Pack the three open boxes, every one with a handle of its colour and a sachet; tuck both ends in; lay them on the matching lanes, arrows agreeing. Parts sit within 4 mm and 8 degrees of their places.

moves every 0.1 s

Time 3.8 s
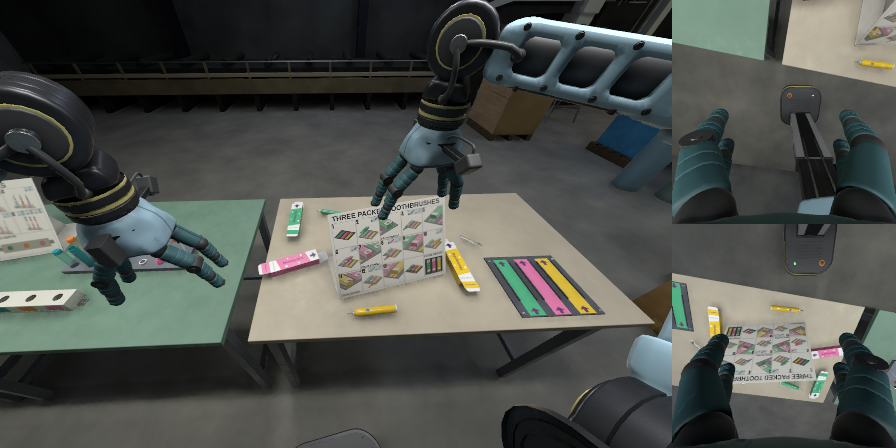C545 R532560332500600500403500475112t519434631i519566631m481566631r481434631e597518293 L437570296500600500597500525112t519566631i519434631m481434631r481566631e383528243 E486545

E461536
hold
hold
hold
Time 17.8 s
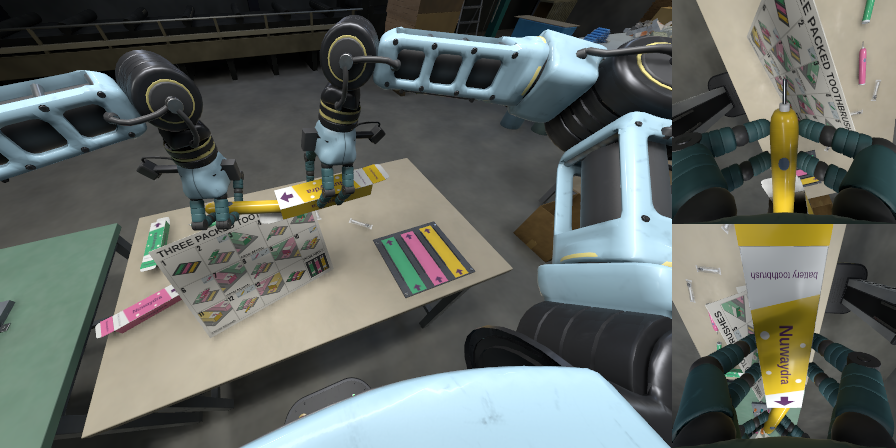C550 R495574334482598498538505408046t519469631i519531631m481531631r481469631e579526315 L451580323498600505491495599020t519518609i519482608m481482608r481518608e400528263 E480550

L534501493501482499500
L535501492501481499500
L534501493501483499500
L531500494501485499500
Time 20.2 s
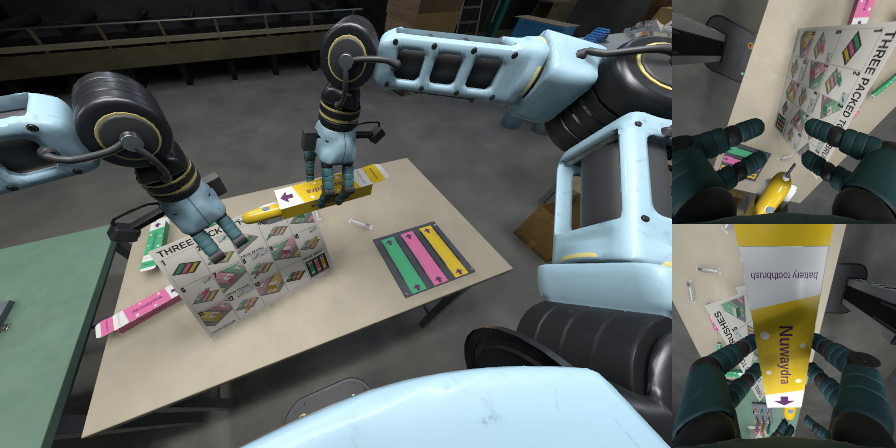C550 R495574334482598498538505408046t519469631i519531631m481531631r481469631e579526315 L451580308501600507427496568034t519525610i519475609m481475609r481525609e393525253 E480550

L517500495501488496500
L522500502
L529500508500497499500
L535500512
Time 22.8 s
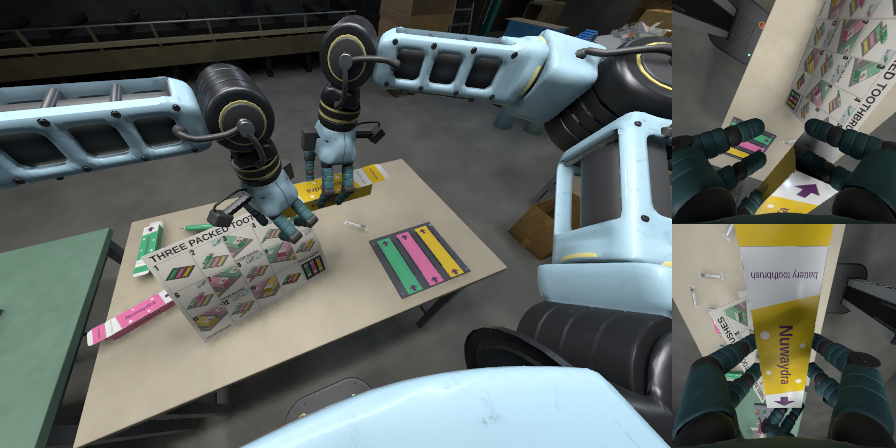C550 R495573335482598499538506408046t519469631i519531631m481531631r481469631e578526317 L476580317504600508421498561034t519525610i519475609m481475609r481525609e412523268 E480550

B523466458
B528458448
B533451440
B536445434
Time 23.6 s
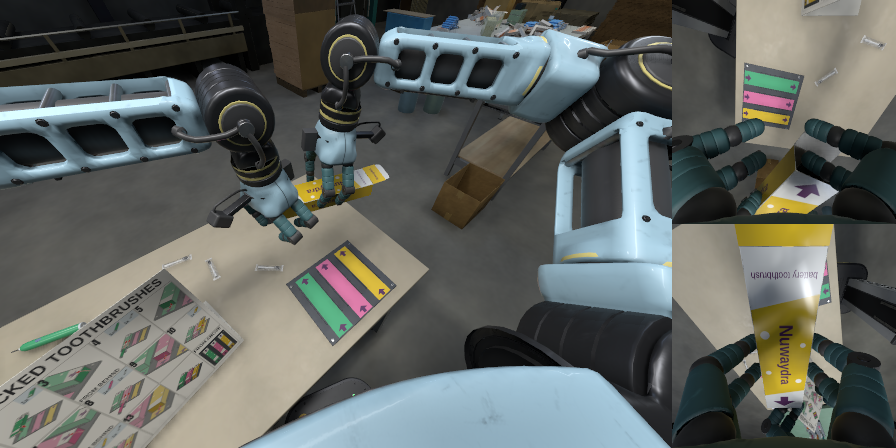C550 R495574334482598498538505408046t519469631i519531631m481531631r481469631e575526313 L476581316503600508421498561034t519525610i519475609m481475609r481525609e408522262 E480550

B531452441
B527459450
B522468461
B515478473
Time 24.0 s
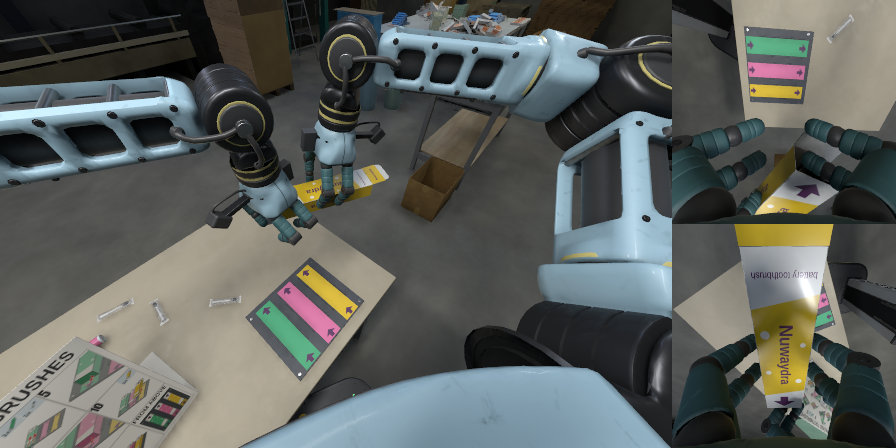C550 R494574333481598498538505408046t519469631i519531631m481531631r481469631e575526313 L475581315503600508421498561034t519525610i519475609m481475609r481525609e408522264 E480550

B508489486
hold
hold
hold
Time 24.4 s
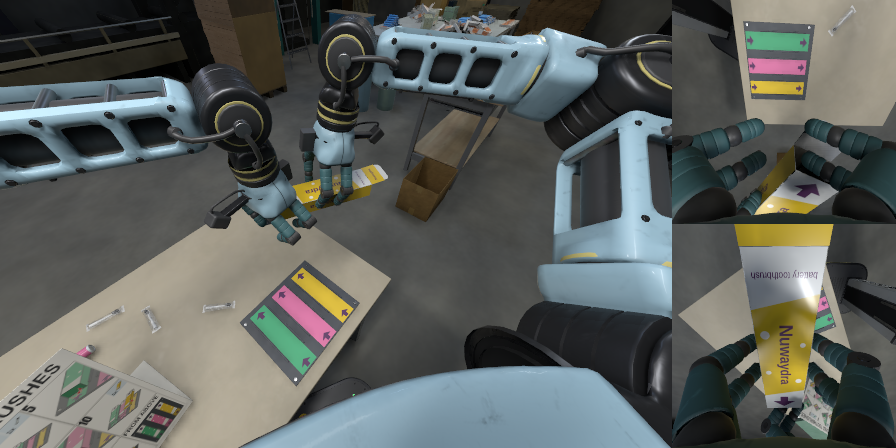C550 R495573334482598498538506408046t519469631i519531631m481531631r481469631e579526315 L476580316504600508421498561034t519525610i519475609m481475609r481525609e411522268 E480550

hold
hold
hold
hold
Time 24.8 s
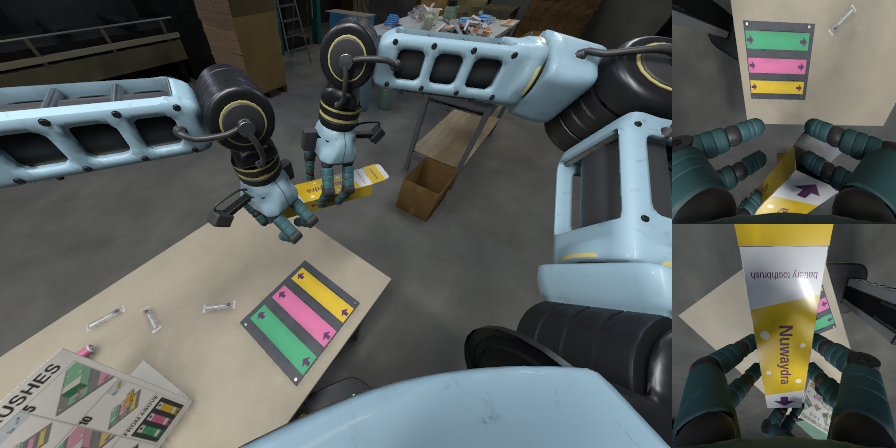C550 R495574334482598498538505408046t519469631i519531631m481531631r481469631e578526315 L476581316503600508421498561034t519525610i519475609m481475609r481525609e411522268 E480550

hold
L496499496500501500500t500499500i500501500m500501500r500499500
L486499494500509500500t500498499i500502499m500503499r500498499
L474500493500518500500t500497499i500505498m500505498r500495498
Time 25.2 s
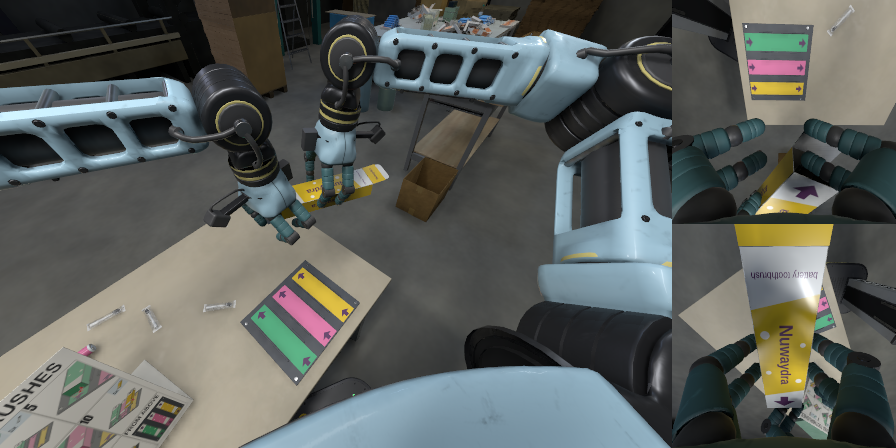C550 R495574334482598498538505408046t519469631i519531631m481531631r481469631e579526315 L474581316504600508424498564032t519524609i519476609m481476609r481524609e410522268 E480550

L468507493500529501500t500499499i500502499m500502499r500498499
L466516494500537501500i500499500m500499500r500500501
L469525496500543501500i500498501m500498501r500502501
L473532497499547501500
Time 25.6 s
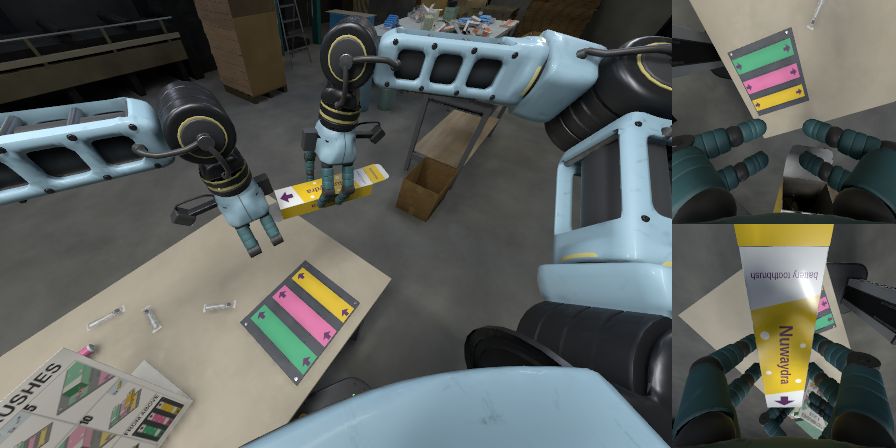C550 R495574334482598498538505408046t519469631i519531631m481531631r481469631e579526315 L465585314506600506453497588030t519524609i519477609m481477609r481523609e402527264 E480550

L476536499499550501500
L478538500499551501500
L478539500500551501500
L478539500500551501500
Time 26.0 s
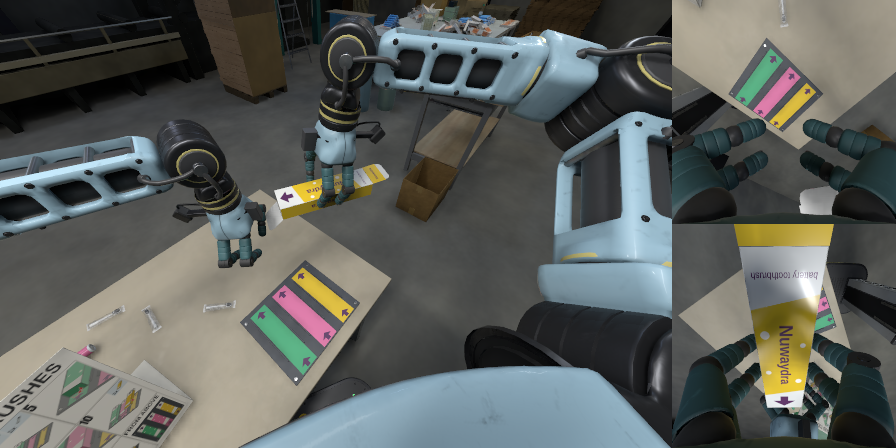C550 R495574334482598498538505408046t519469631i519531631m481531631r481469631e579526315 L458597314507600501504498600031t519524609i519477609m481477609r481524609e397536263 E480550

L477539499501551502500e492519497
L477538499501551502500
L478538500501551501500
L478538500501551501500
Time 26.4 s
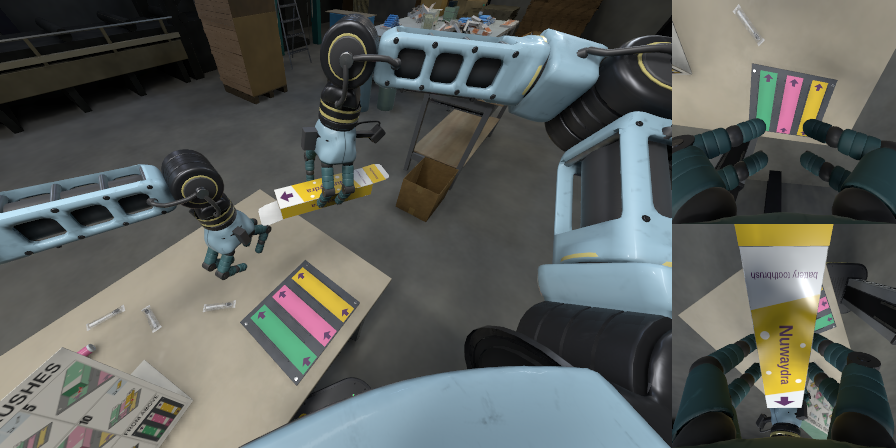C550 R495573334482598498538505408046t519469631i519531631m481531631r481469631e579526315 L451609315506600498555498584031t519524609i519477609m481477609r481524609e395541262 E480550

L478539500501551501500
L477539500501551501500
L478538500501551501500
L478538499501551501500
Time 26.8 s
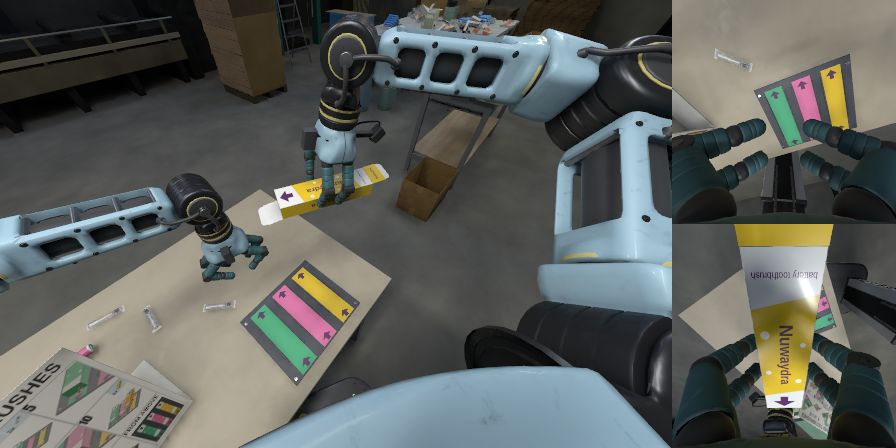C550 R495573334482598498538505408046t519469631i519531631m481531631r481469631e579526315 L444620315504600496590498544031t519524609i519477609m481477609r481524609e393548261 E480550

L478538499502551501500
L478538499502551501500
L478538500502551500500e498515497
L478539500502551500500e498513497
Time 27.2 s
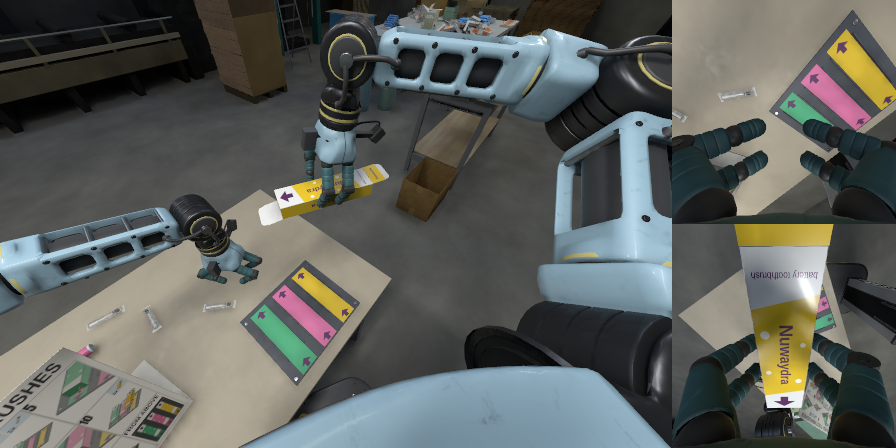C550 R495574334482598498538505408046t519469631i519531631m481531631r481469631e579526315 L437633315501600496600498492031t519524609i519477609m481477609r481524609e392553260 E480550

L478539500502551500500
L478539499502551500500
L478538500502551500500
L478538500501551500500
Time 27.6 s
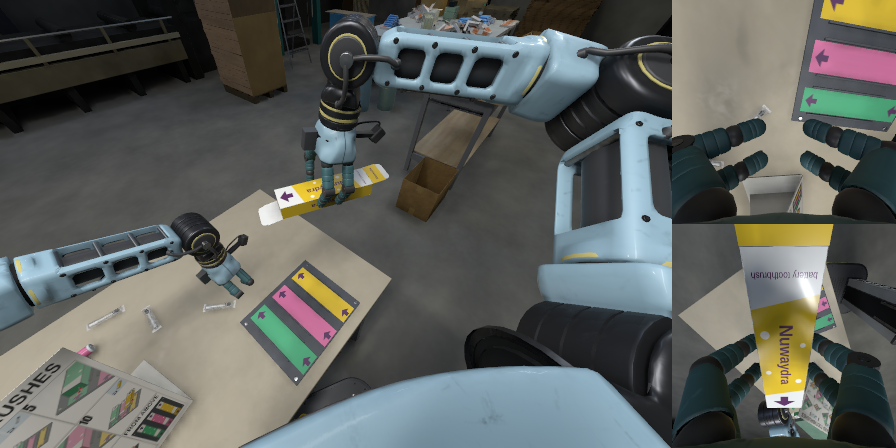C550 R495573334482598498538505408046t519469631i519531631m481531631r481469631e579526315 L431644316500600498581499442031t519524609i519477609m481477609r481524609e392557259 E480550

L477538500501551500500
L478538499501550500500
L479535499502547499500
L482532499502542499500
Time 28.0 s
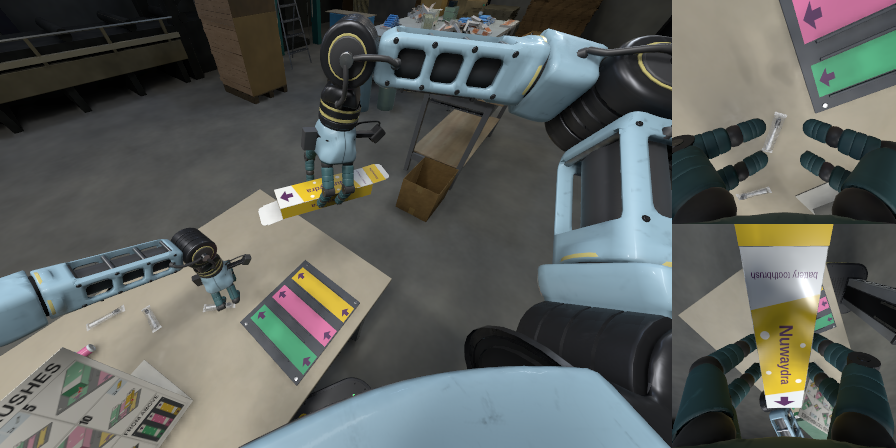C550 R495573334482598498538505408046t519469631i519531631m481531631r481469631e579526315 L424656316500600499542499409031t519524609i519477609m481477609r481524609e392562258 E480550

L485524499501533500500
L490517499501524500500
L494509500501515500500
hold
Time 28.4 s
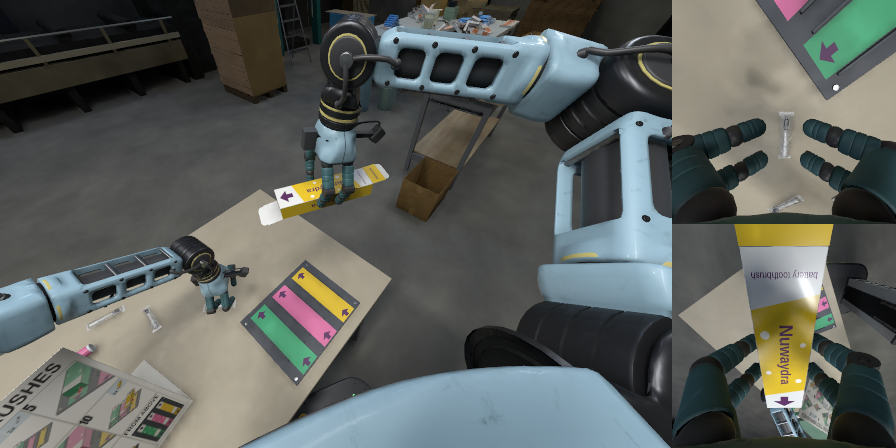C550 R495573334482598498538505408046t519469631i519531631m481531631r481469631e579526315 L421661316500600499517500401031t519524609i519477609m481477609r481524609e392565258 E480550

Rt500508499i500485497m500486497r500514497
L500500499
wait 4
L501499499
hold
hold
L505514498
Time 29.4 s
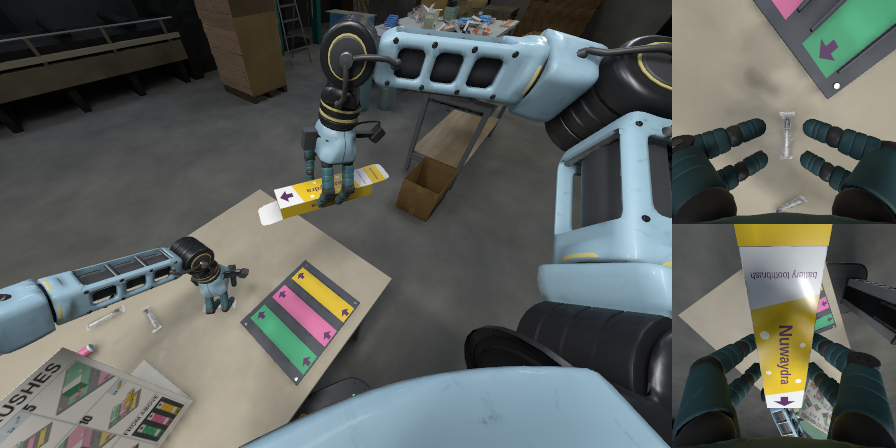C550 R495573334482598498538505408046t519469631i519531631m481531631r481469631e579526315 L421662316500600500516500401031t519524609i519477609m481477609r481524609e392566258 E480550

L507528496
L508539495
L506540496
L504535497
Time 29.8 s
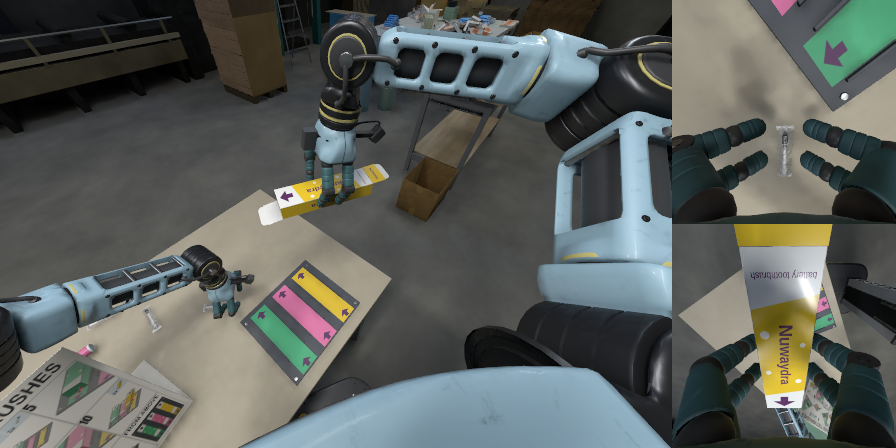C550 R495573334482598498538505408046t519469631i519531631m481531631r481469631e579526315 L423671316500600499516499401031t519524609i519477609m481477609r481524609e396571260 E480550

L502528498
L501519498
L501511499
L500506499
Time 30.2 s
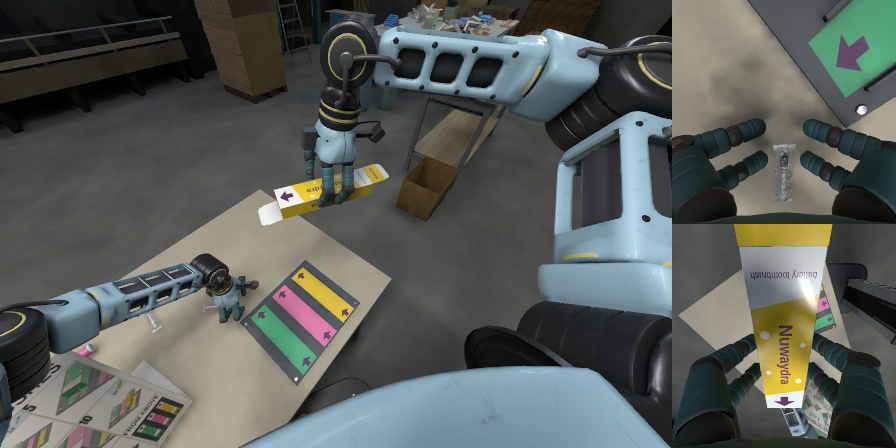C550 R495573334482598498538505408046t519469631i519531631m481531631r481469631e579526315 L423679315500600500516500401031t519524609i519477609m481477609r481524609e399576261 E480550

L500502499
hold
Lt500495500i500505500m500505500r500495500
hold
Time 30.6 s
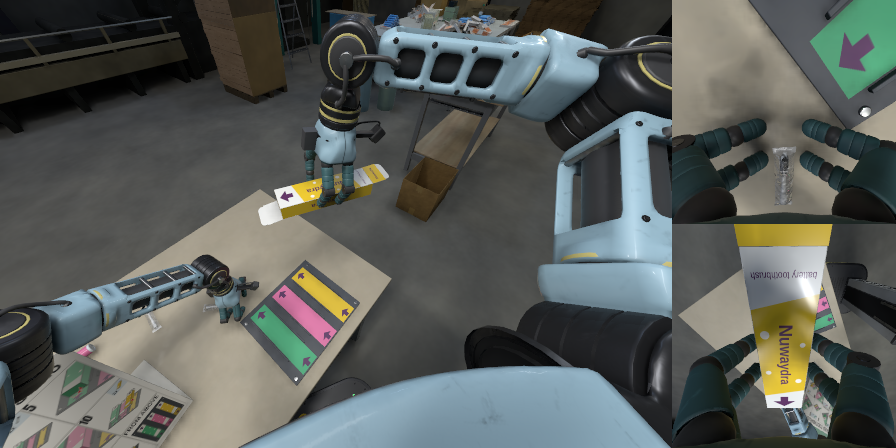C550 R495573334482598498538505408046t519469631i519531631m481531631r481469631e579526315 L423679315500600500516500401027t519522609i519478609m481478609r481522609e399576261 E480550

Li500505500r500495500
Lt500495500i500505500m500505500r500495500
Lt500495500i500505500m500505500r500495500
Li500505500m500505500r500495500
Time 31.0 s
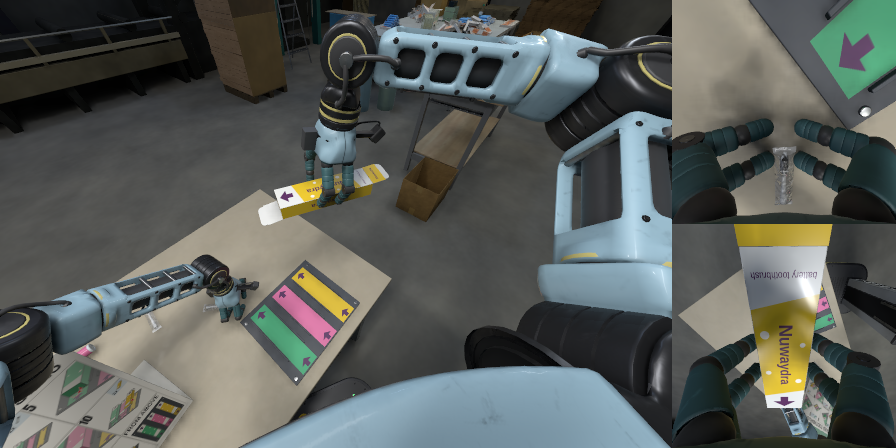C550 R495573334482598498538505408046t519469631i519531631m481531631r481469631e579526315 L423679315500600500516500401015t519516609i519484609m481484609r481516609e399576261 E480550

Lt500495500i500505500m500505500r500495500
Lt500495500i500505500m500505500r500495500
Lt500499500i500501500m500501500r500499500
Lt500500499i500501498m500502498r500498498
Li500502498m500503497r500496497
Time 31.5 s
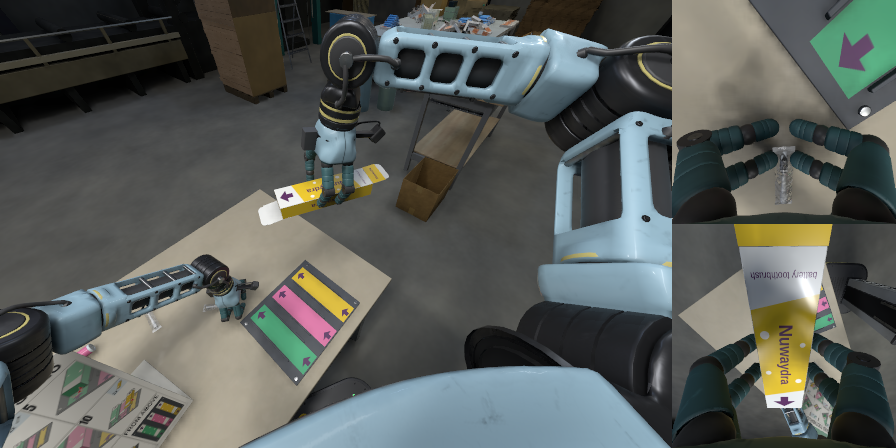C550 R495573334482598498538505408046t519469631i519531631m481531631r481469631e579526315 L423679315500600500516500401007t519512608i519488608m481487609r481514609e399576261 E480550

Lt500500499i500502498r500496497
Lt500498500i500503499m500505498r500495498
Lt500498499r500496498
Lt500498499i500503499m500505498r500496498
Lt500498499m500505497r500495497
Li500502499m500505497
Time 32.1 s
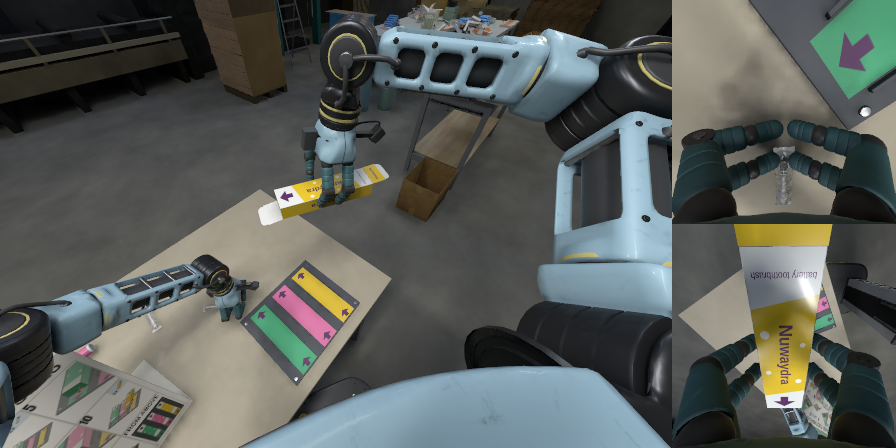C550 R495573334482598498538505408046t519469631i519531631m481531631r481469631e579526315 L423679315500600500516500401001t519510607i519492606m481489608r481512608e399576261 E480550

Li500502498m500506496r500494496
hold
Li500501499
hold
hold
Lr500495497
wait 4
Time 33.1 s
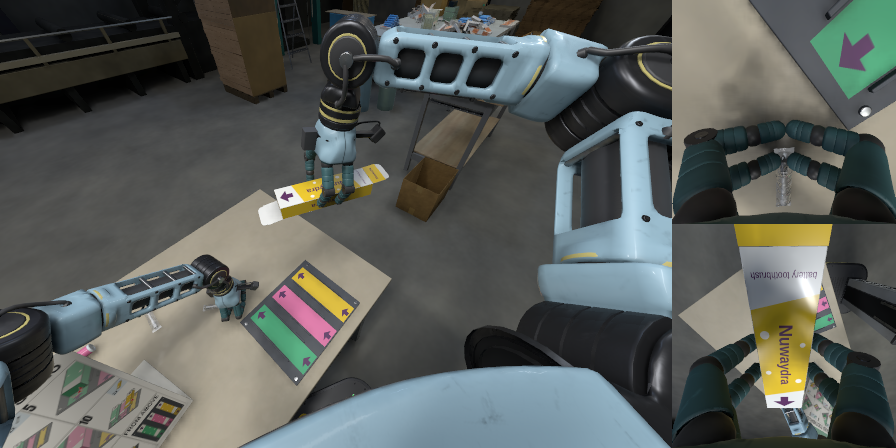C550 R495573334482598498538505408046t519469631i519531631m481531631r481469631e579526315 L423679315500600500516500401000t519509607i519493605m481490608r481511608e399576261 E480550

hold
hold
hold
hold
hold
Lm500504497
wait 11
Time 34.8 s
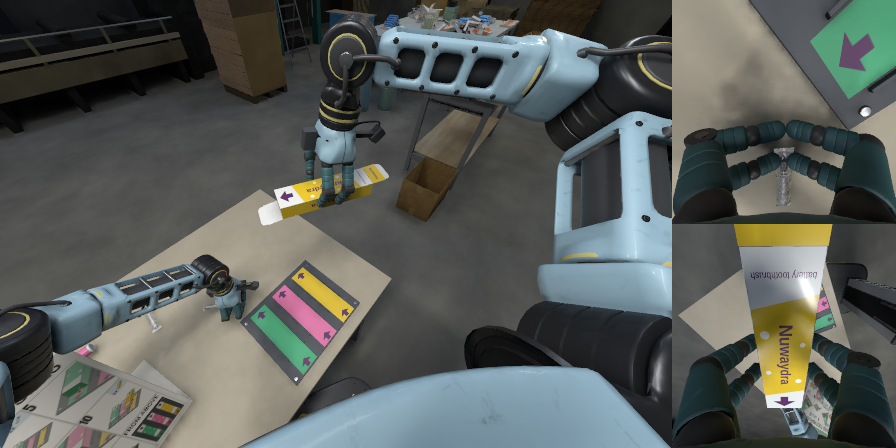C550 R495573334482598498538505408046t519469631i519531631m481531631r481469631e579526315 L423679315500600500516500401000t519509607i519493605m481489608r481511608e399576261 E480550

hold
hold
hold
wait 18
R498500499 L500496499
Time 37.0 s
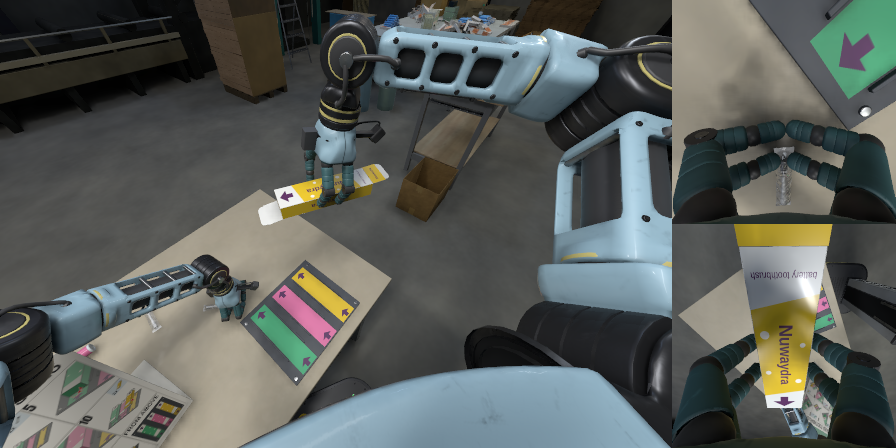C550 R495573334482598498538505408046t519469631i519531631m481531631r481469631e579526315 L423679315500600500516500401000t519509607i519493605m481489608r481511608e399576261 E480550

R496500499500500499500 L500492499
R495500499 L500485499
R496500499 L501477498500498500500e493485500
L501468498500493500500
